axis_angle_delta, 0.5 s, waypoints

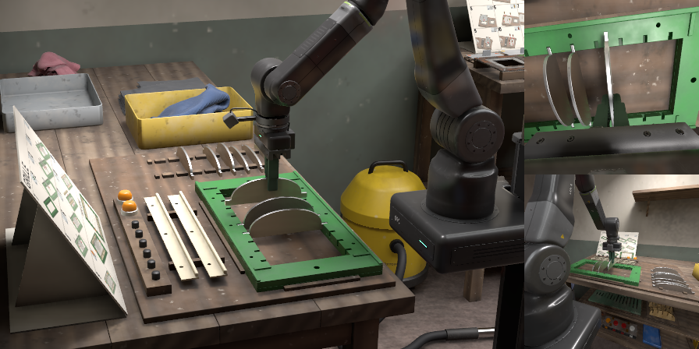R 471 -58 948, 0 0 -100, -1 -100 0, 5. Base. Camera 968 1551 1625, -26 -89 -36, -96 28 0

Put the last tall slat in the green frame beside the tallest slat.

position: -1.0 1.8 -0.8; rotation: 0.22 0.07 0.97 0.9; gripper: 0.0
base: 0.0 0.0 0.0
